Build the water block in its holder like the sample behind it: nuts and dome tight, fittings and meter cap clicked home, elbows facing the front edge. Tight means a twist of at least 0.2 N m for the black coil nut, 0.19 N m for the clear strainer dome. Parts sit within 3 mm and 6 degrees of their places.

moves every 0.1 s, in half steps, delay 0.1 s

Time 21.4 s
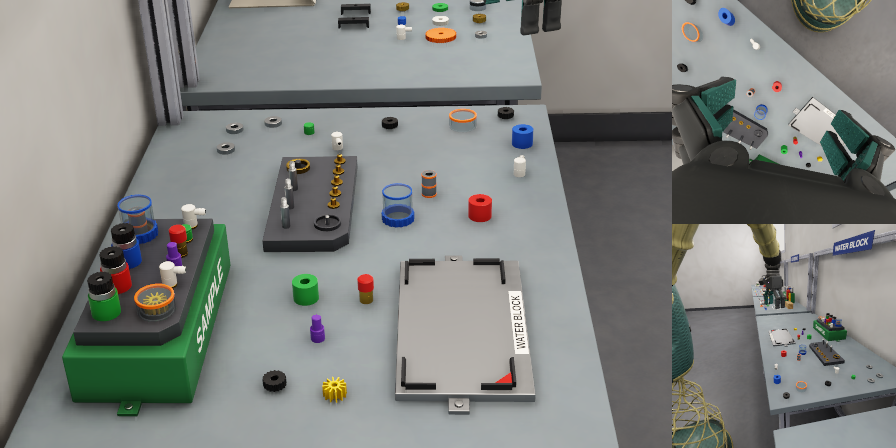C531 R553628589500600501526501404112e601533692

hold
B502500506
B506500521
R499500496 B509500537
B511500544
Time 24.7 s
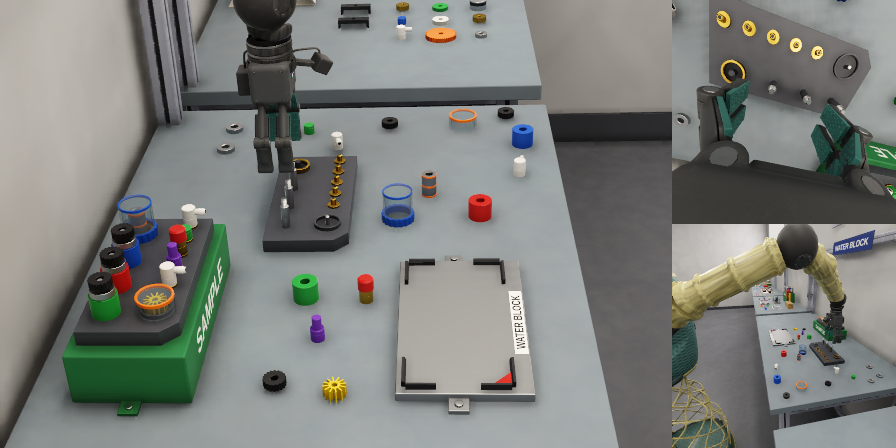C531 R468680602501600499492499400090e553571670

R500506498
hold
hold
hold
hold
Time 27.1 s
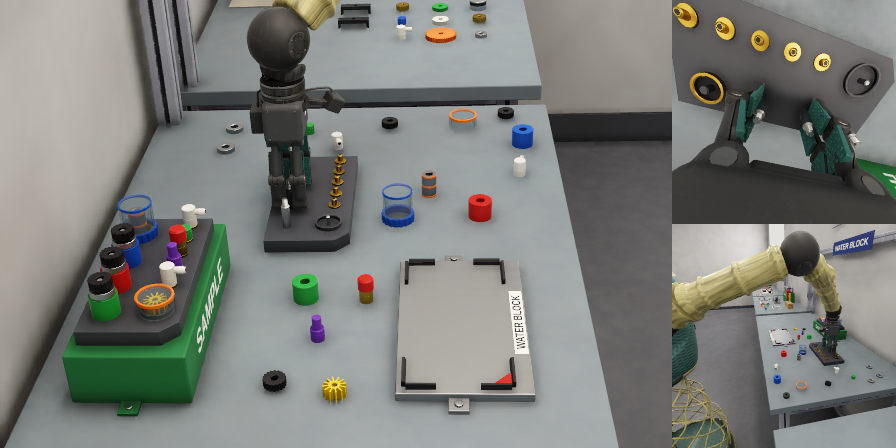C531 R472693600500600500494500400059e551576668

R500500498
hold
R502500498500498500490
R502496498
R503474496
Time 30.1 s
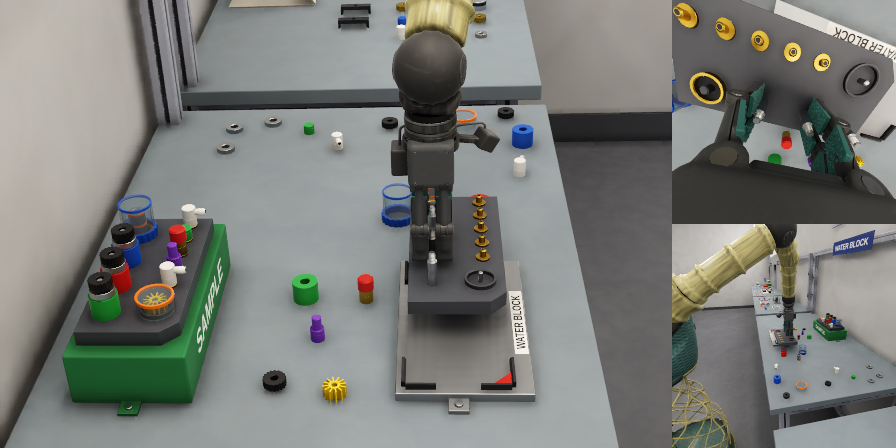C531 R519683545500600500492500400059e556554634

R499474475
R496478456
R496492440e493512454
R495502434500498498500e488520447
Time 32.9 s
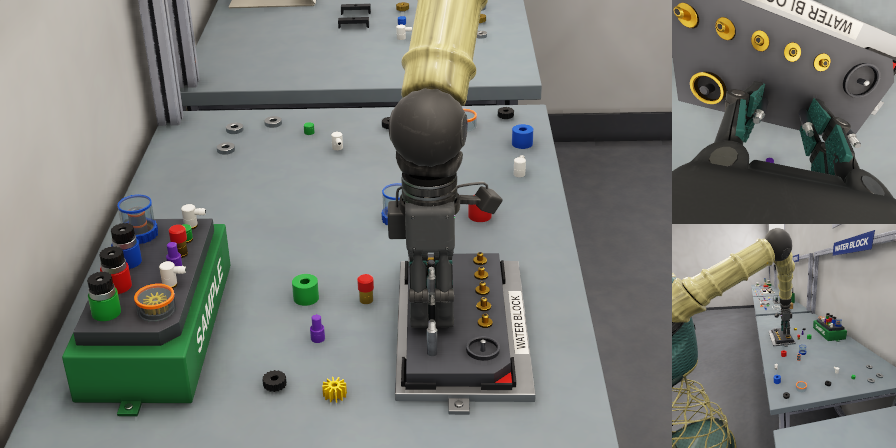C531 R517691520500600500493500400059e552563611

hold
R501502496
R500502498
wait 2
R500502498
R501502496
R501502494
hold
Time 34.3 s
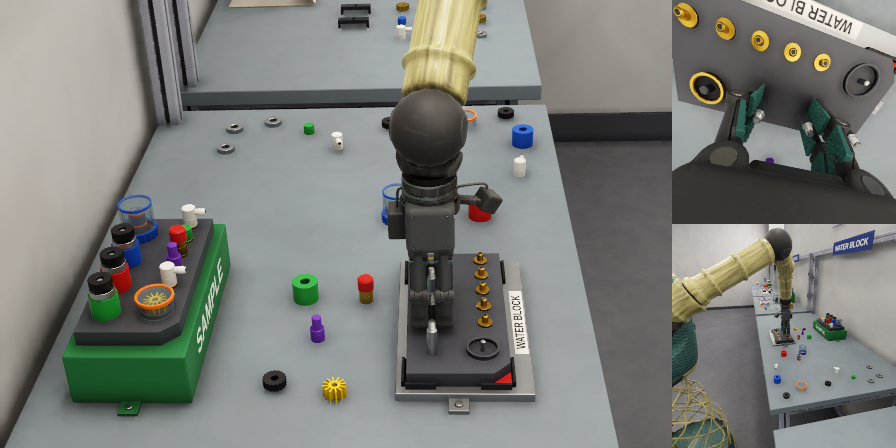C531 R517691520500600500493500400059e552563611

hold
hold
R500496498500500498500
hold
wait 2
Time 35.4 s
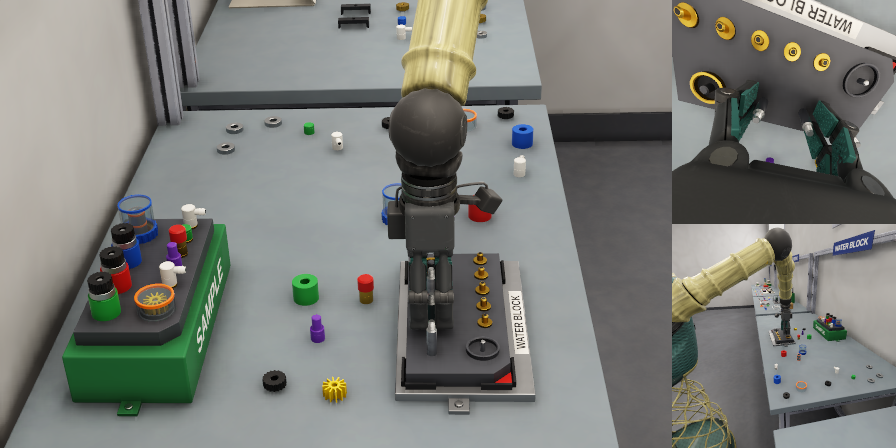C531 R517691520500600500493500400072e552563611

R502484498
R502462498
R500432498e515468517
R493414495502498500500e517466518
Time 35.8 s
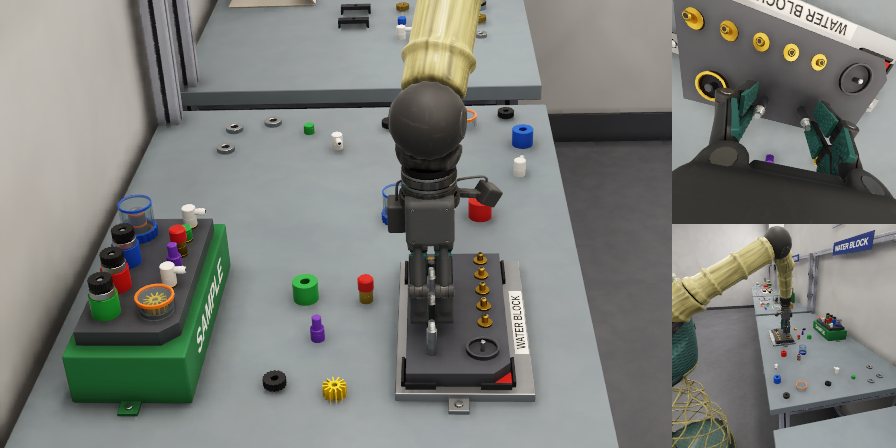C531 R517685519500600500493500400072e554558613

R477422481e511480504
R457450461500500500500e500506478
R429484437e486538446
R414514422500500500473e477568422
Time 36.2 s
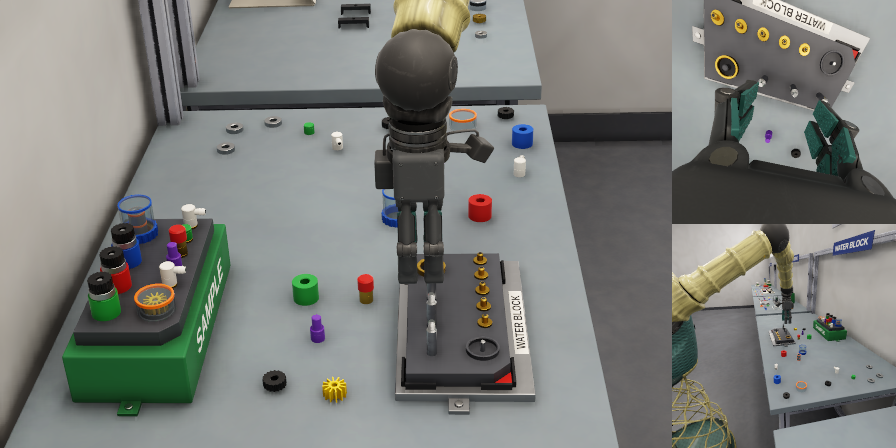C531 R510670514500600500494500400072e554559609

R410538419e477584412
R419552425e481590413
R435562438e485588424
R452562456e489578443
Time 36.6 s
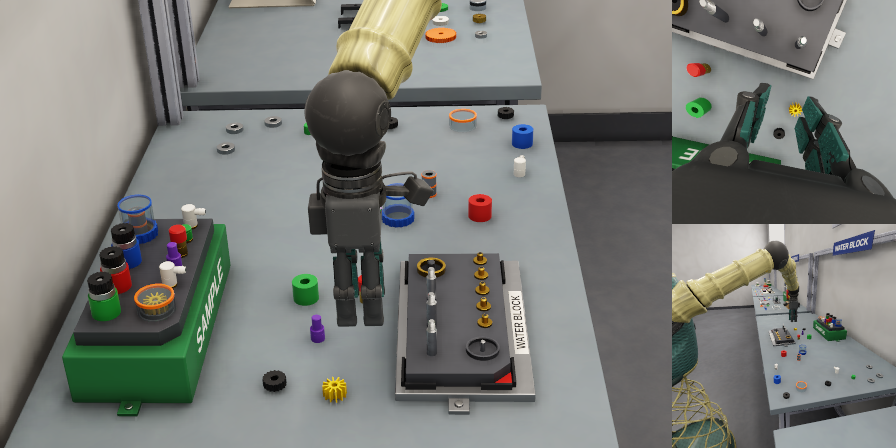C531 R492678497501600500494500400045e550578590

R473550474e493554466
R488536489
R496522497
R500514500
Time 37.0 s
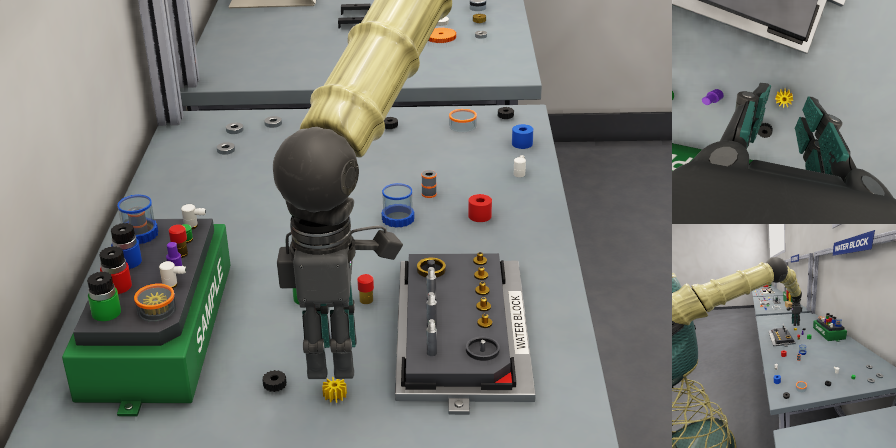C531 R487688492501600500494500400045e549587585

hold
R500502500
hold
hold
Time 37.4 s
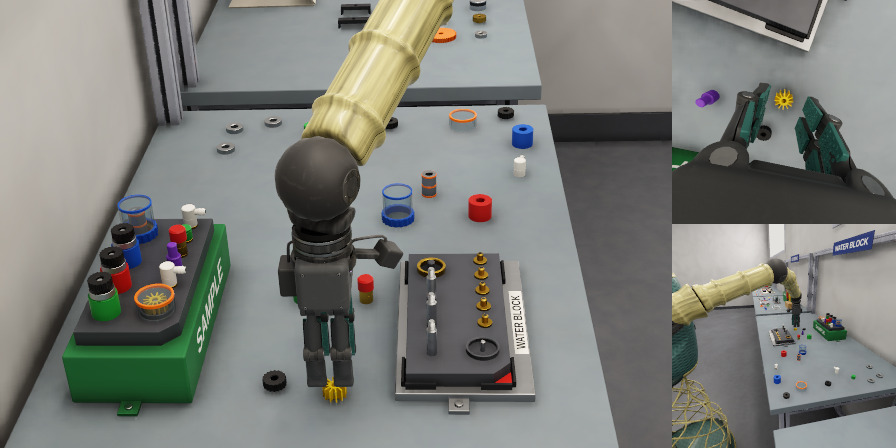C531 R487689492500600500494500400045e549587585

hold
hold
hold
R502500502
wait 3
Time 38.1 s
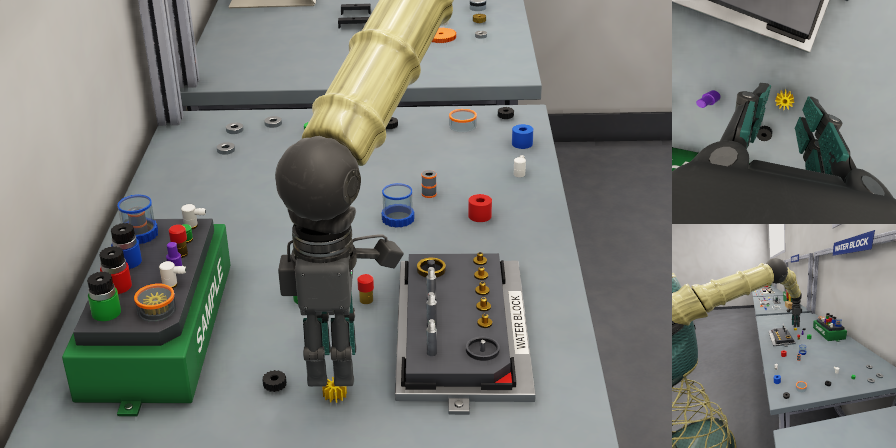C531 R487690492500600500494500400045e549587586

R502506500500500500493
R502514500
R500524500
R500530500
R502528500
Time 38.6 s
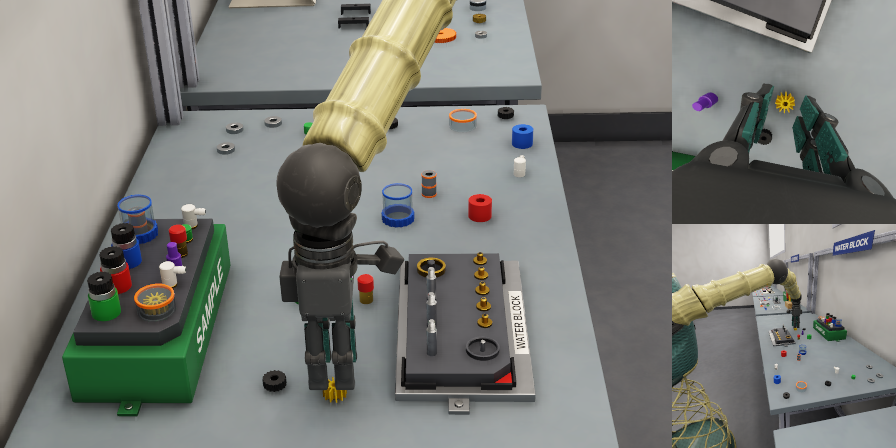C531 R487693492500600500494500400038e548589585

R502522500
R500512500
R500506500500500500482
hold
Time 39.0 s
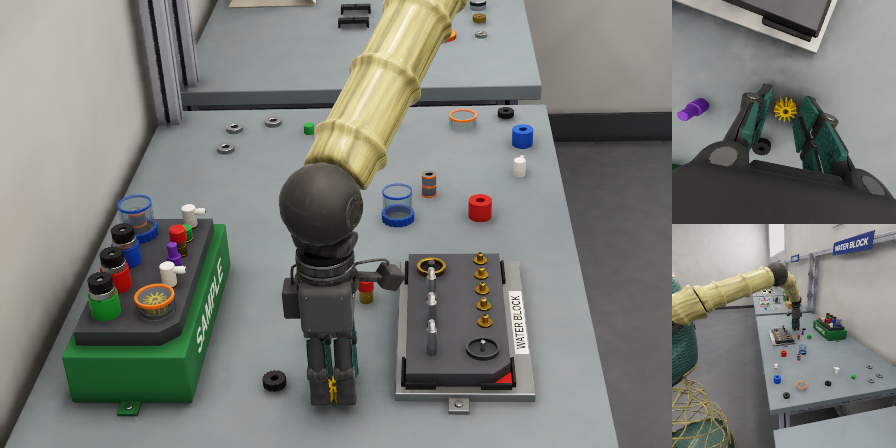C531 R487698492500600500494500400038e548591584

R500500500502498500500
hold
hold
R500498500500500500495
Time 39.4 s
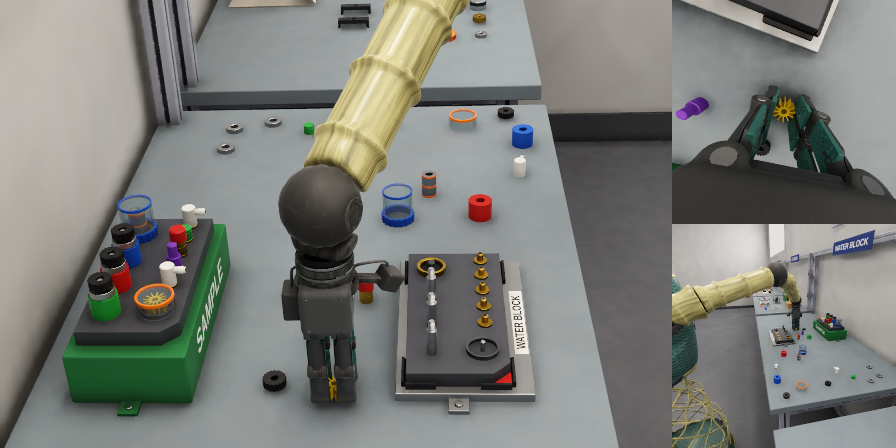C531 R487698492500600501495501400024e548591584

hold
R502494500
R504470499e500486512
R510440500
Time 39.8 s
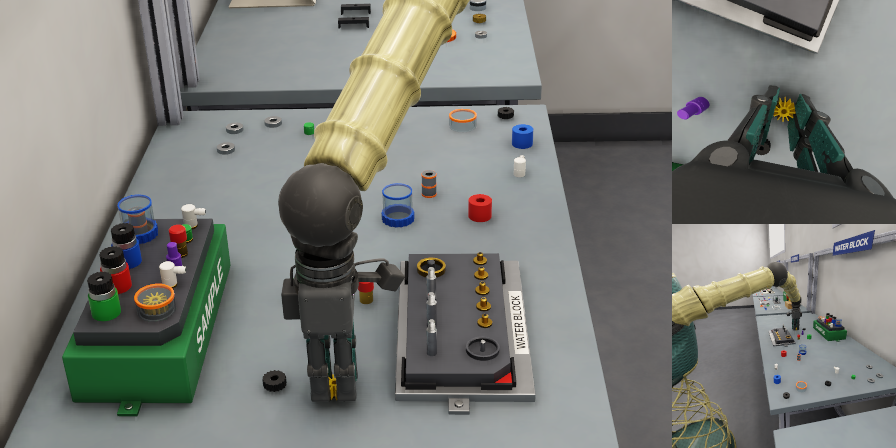C531 R488693492500600501495501400024e548590585

R531416506
R561408510500500500500
R587420513e524406542
R607442515500502498500e524416542
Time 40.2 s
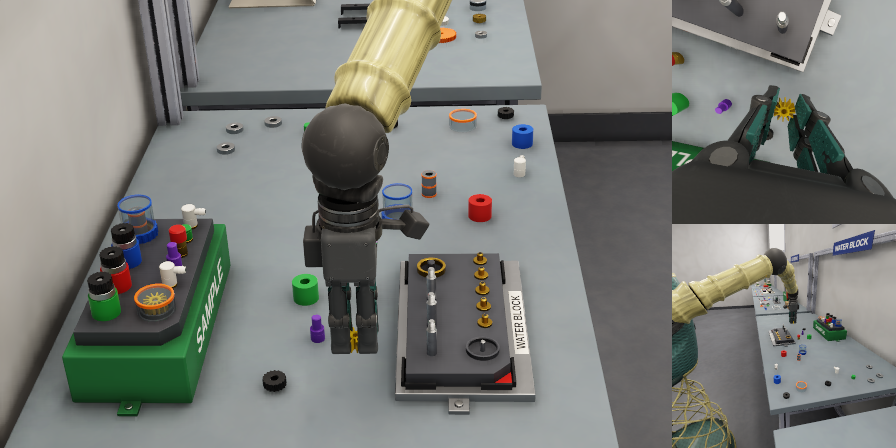C531 R499677494499600500495500400024e552572592

R617472519e526426534
R618496519e526438524
R609520518e520458512
R587536513e514478501
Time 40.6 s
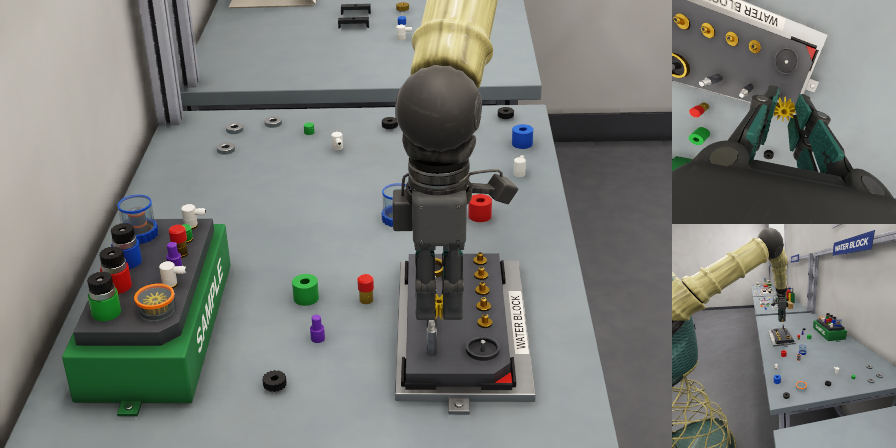C531 R526676499499600500494500400024e558558597

R553540509e505496495
R524534505e497508493
R508522502
R504514501
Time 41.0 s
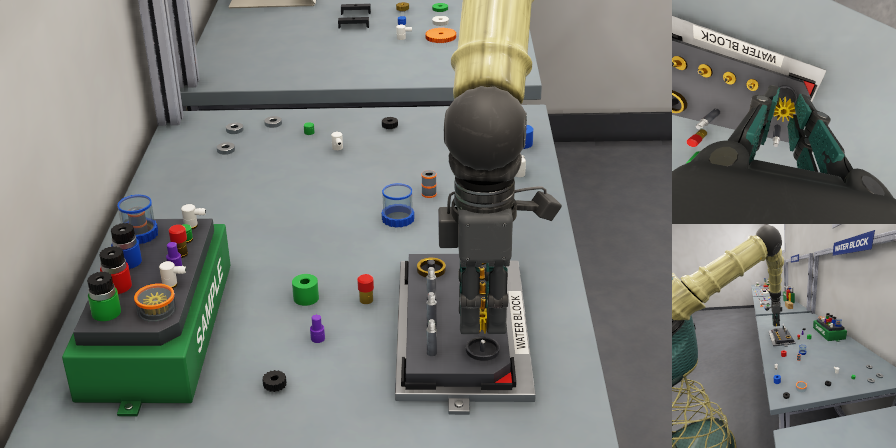C531 R531683500500600501494501400024e558558596

R502506500
hold
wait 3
R500504498
R500510498
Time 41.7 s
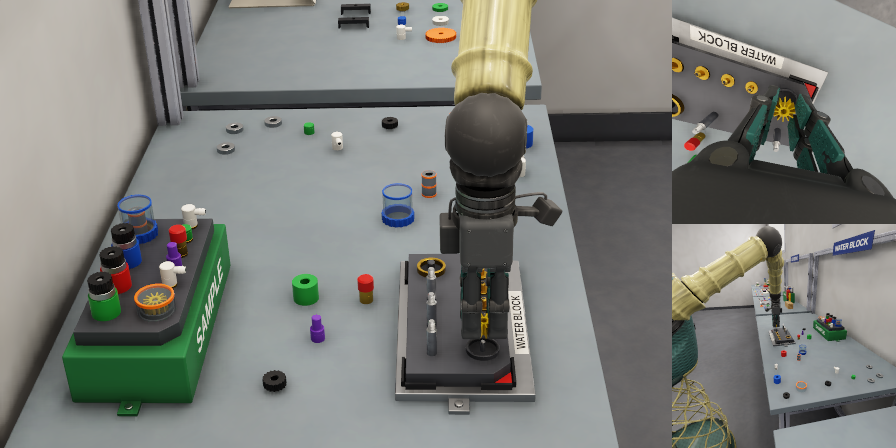C531 R531683500500600501494501400024e558559595

R500514498
R500518498
R502522500
R502524500
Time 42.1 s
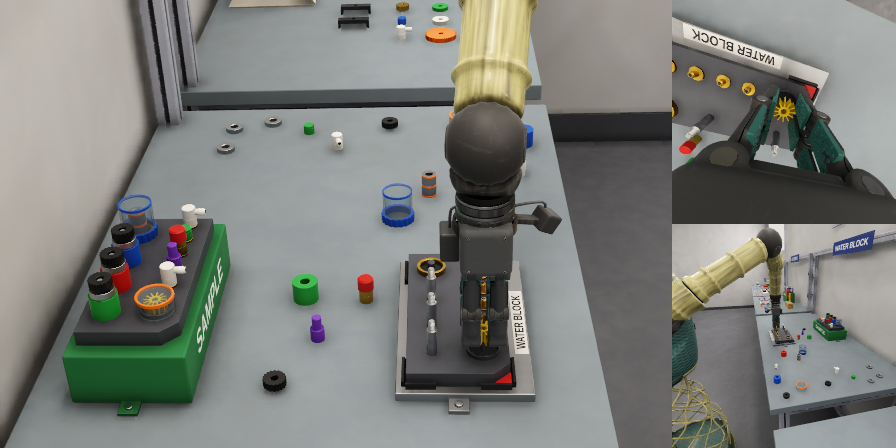C531 R531687499500600501494501400024e557560594

R500518500
R500508500
hold
hold
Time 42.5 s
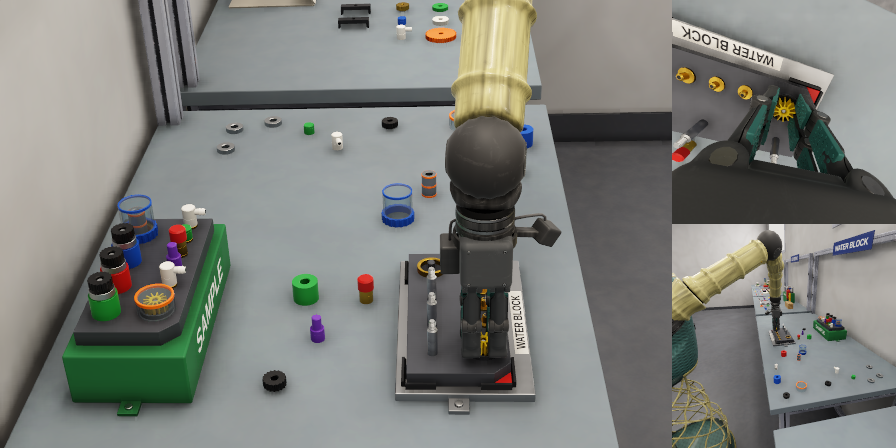C531 R531690500500600501494501400024e557561593

R500502500500502500510
R500502500500502500509
hold
hold
hold
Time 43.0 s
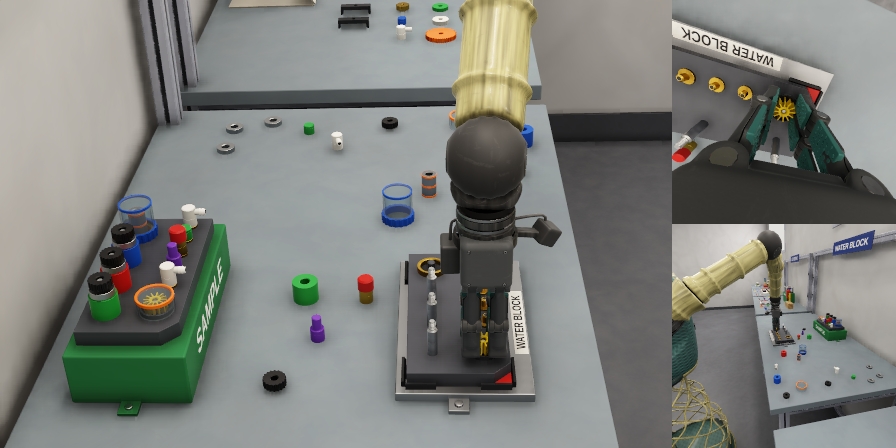C531 R531690500500600501493501400024e557561593

hold
hold
hold
R500490500e496500509
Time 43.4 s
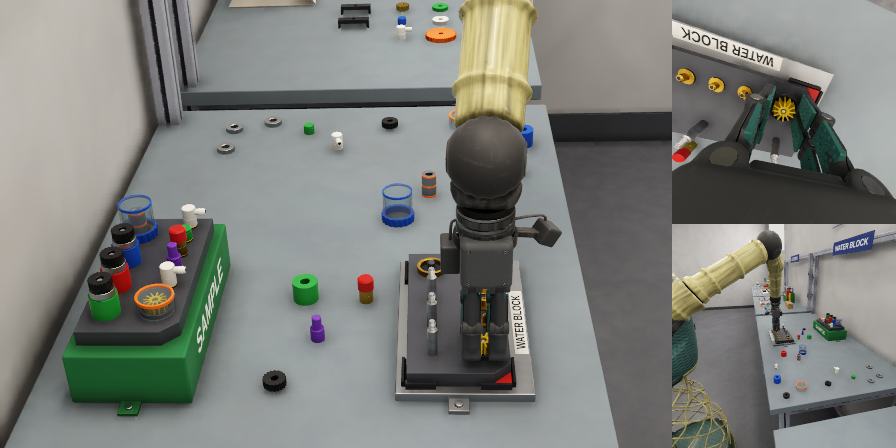C531 R531690500500600501493501400033e557561593

R500470500
R502456513
R505458536
R507470567e504466564
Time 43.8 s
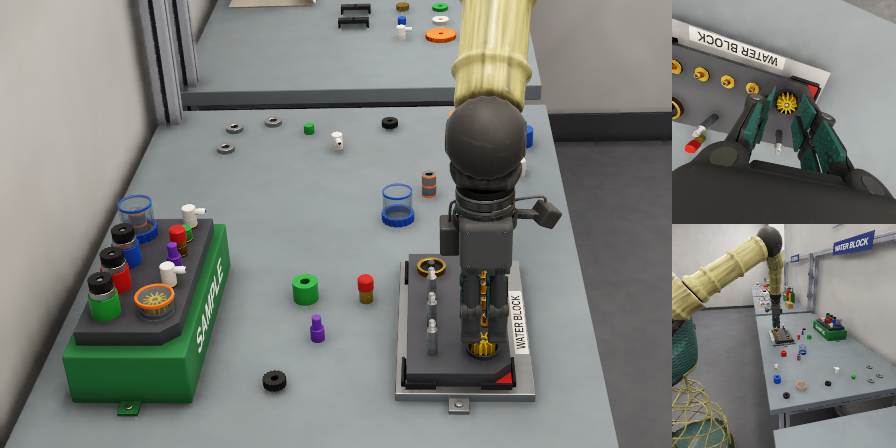C531 R531682505500600500493500400033e558556598

R506478601e502464590
R508486624e506462605
R509490630e509466608
R511494629e513470609
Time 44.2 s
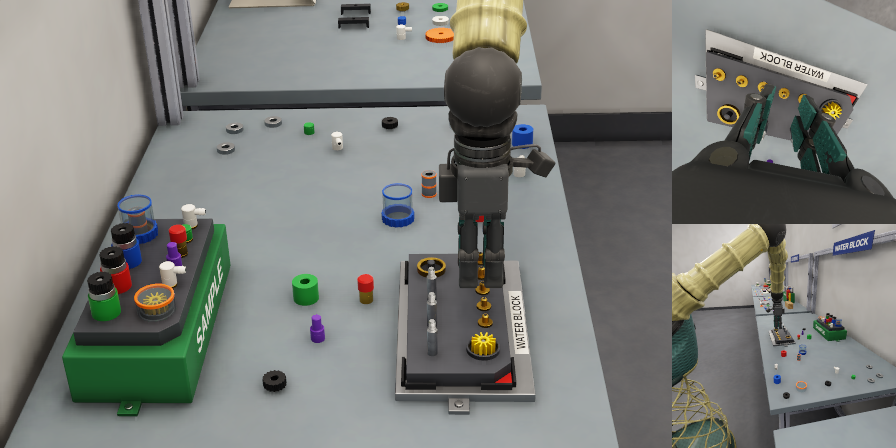C531 R533679528499600500493500400033e560548619

R511496629e515476607
R511498631e519480608
R509500630e521484608
R509500628500500498531e525488609
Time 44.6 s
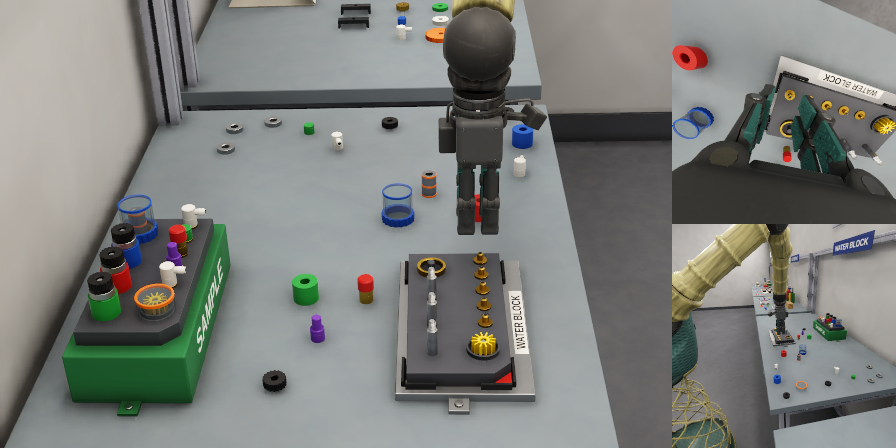C531 R535679556499600500493500400033e564544644

R509502628e529492612
R511504631e535498613
R511504631502500500500e539502614
R509504630e544506615
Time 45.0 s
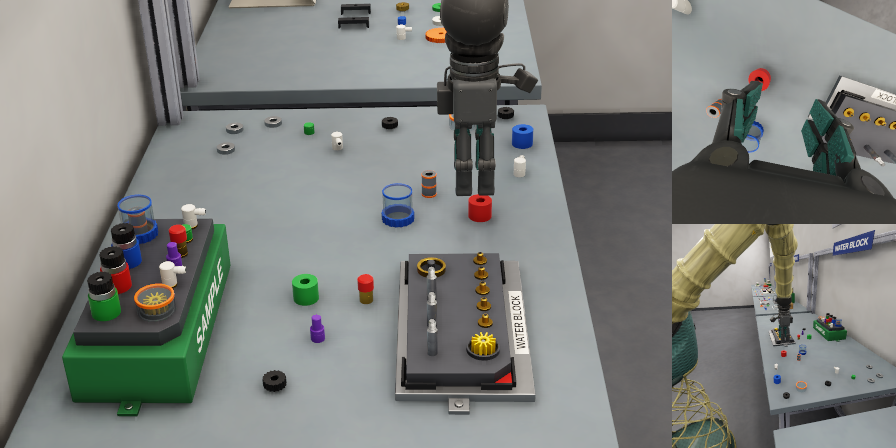C531 R537679585500600499493499400064e571543669

R509504630e549510614
R509506630e555516613
R509506630e560520610
R509508630e566524607
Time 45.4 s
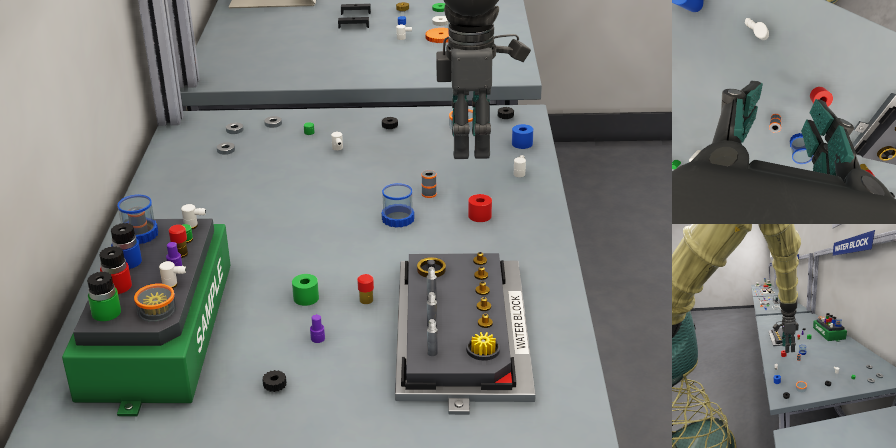C531 R539681613500600499493499400064e583547695

R509508630e572526602
R509512630e575528594
R509512628e576518578
R509514620e562472525
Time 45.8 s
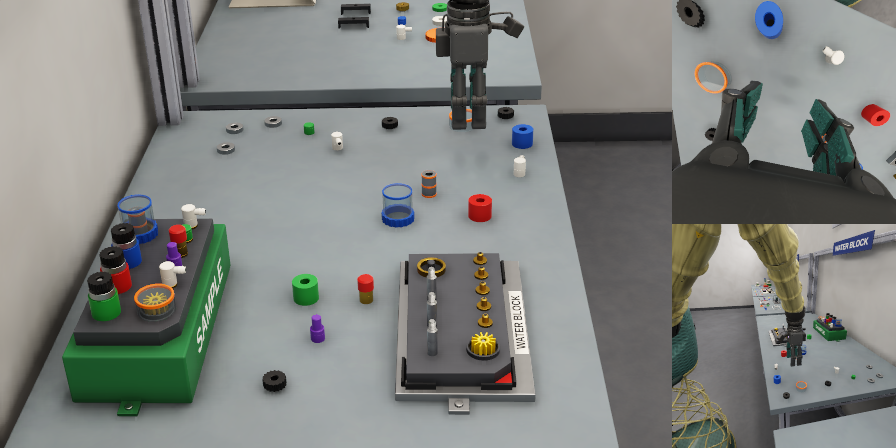C531 R541683641500600499493499400064e600554717

R505516607e539420459
R503514586e515414434
R503512556e501442443
R504512531e490468459
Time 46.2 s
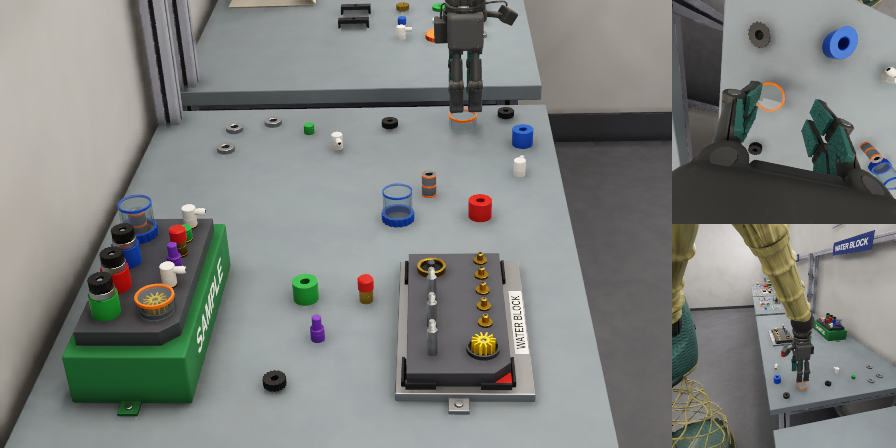C531 R542687660500600499493499400064e605540709

R501512516e484482468
R496510507e483484470
R498508502e487486471
R500500498e492488478
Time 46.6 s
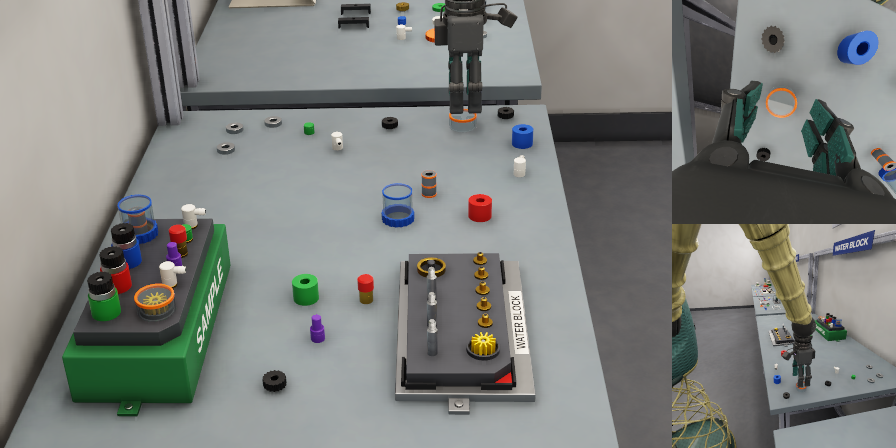C531 R542689662500600500493500400064e603536702

Re496494489
hold
hold
hold
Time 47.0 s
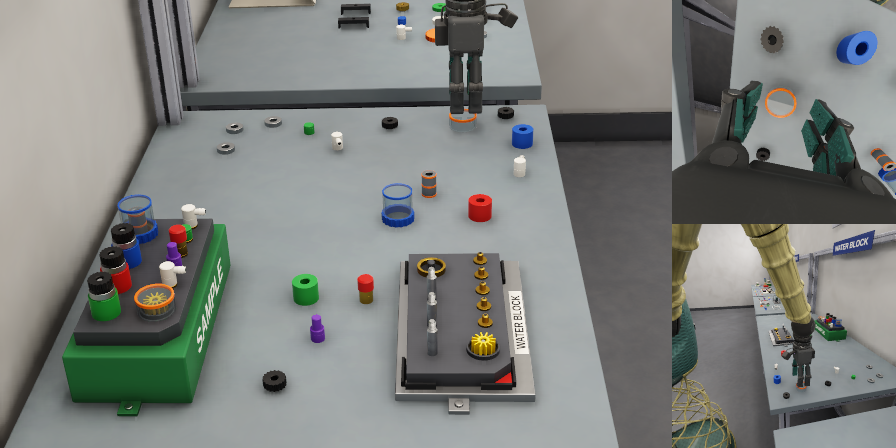C531 R542689662500600500493500400064e602535701

hold
hold
hold
R500508502500500500493
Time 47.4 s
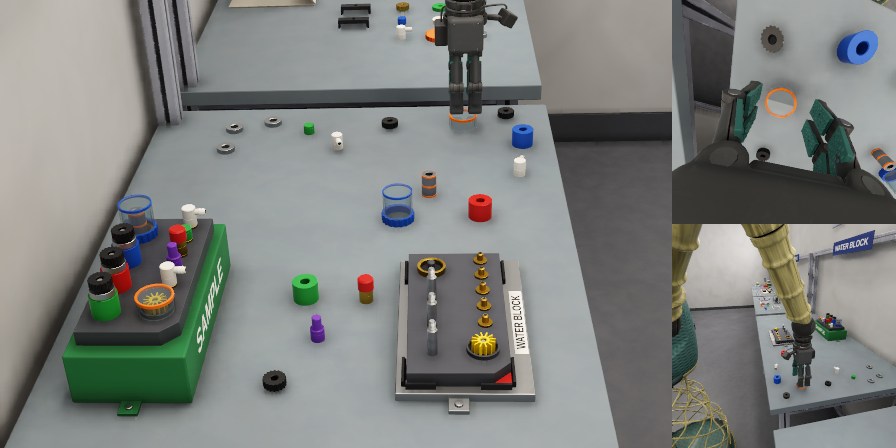C531 R542689662500600500493500400064e602535701

R497516504e482496480
R497522504e471492464
R498526500e469500469
R502526500e476508485
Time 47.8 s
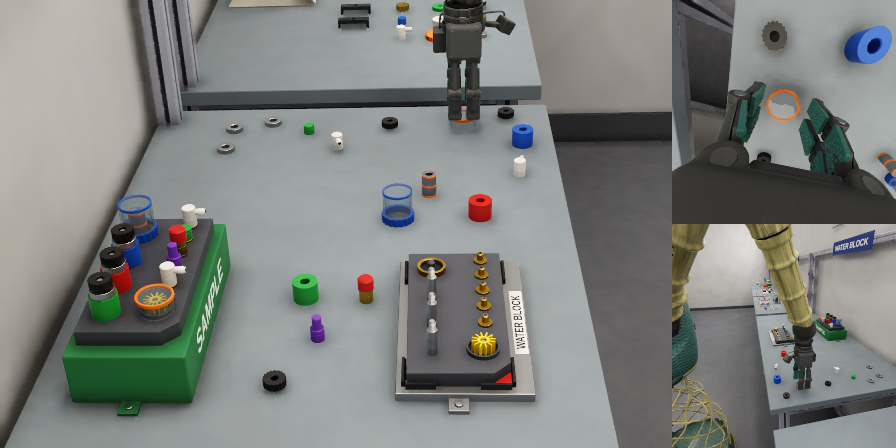C531 R541694662500600500493500400057e597535696

R502520502e483508493
R500512500e491504496
R500504498500500500477e495502497
R502500498500498500500e498500500
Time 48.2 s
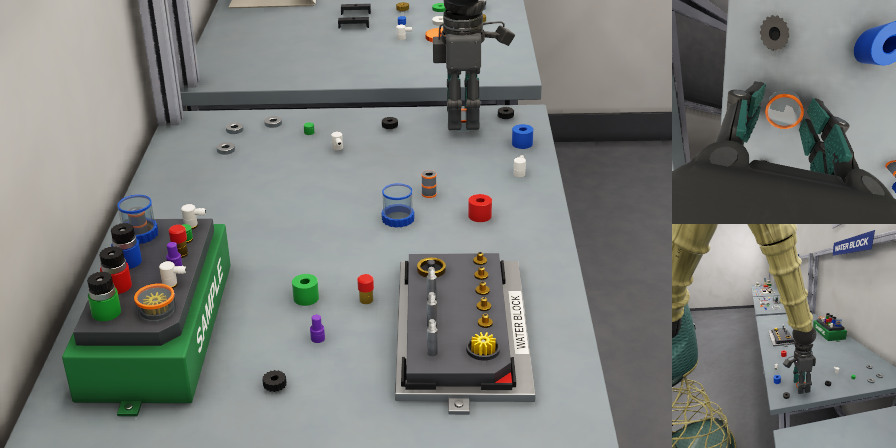C531 R541697663500600500493500400054e594537695

Re500500502
R500500498500498500500
R500500498
hold
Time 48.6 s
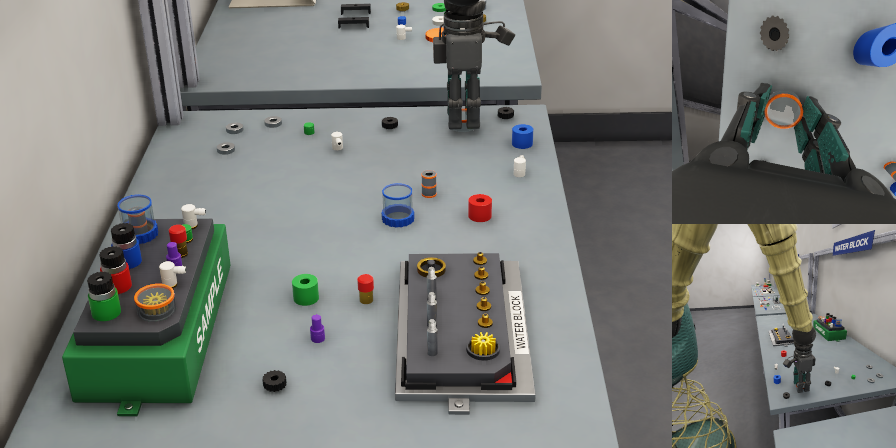C531 R541697663500600500494500400043e594537695

hold
R500484482e505492493
R498470459e506482481
R495464422e491474453
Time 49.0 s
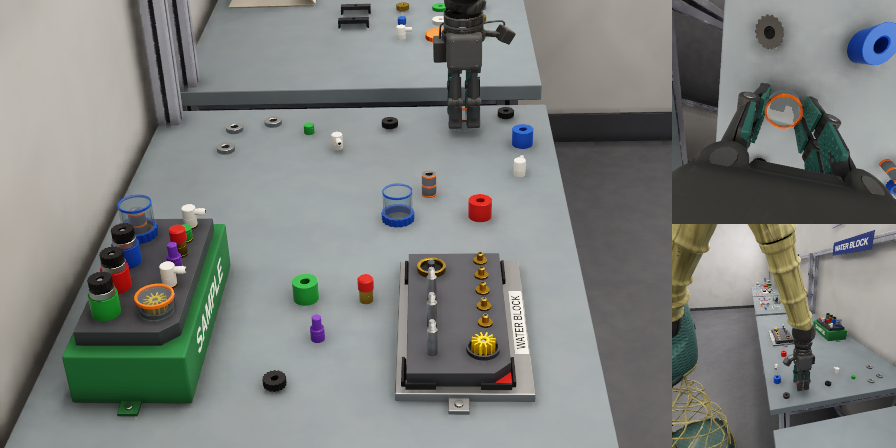C531 R541694659500600500495500400043e595535693

R493468391e475476432
R490472374e467478420
R491478370e465484418
R493482370e466488416
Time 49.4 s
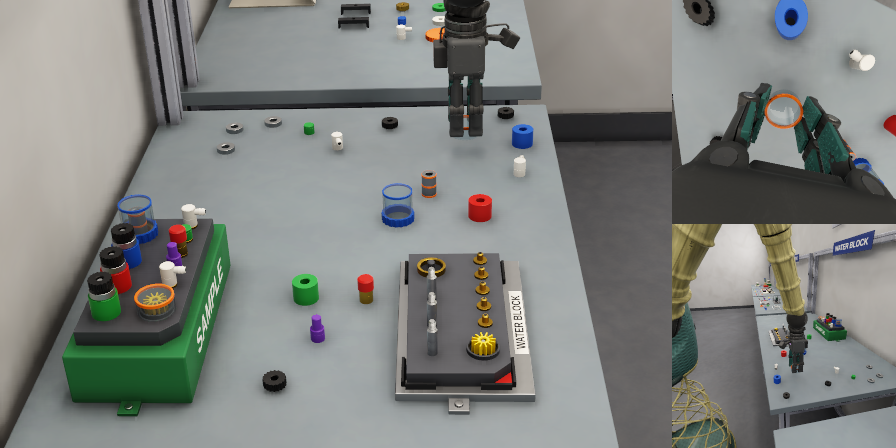C531 R539688629500600501495501400043e588529674

R494482368e468492416
R492482366e470494416
R490484367e472498415
R489488369e474502415
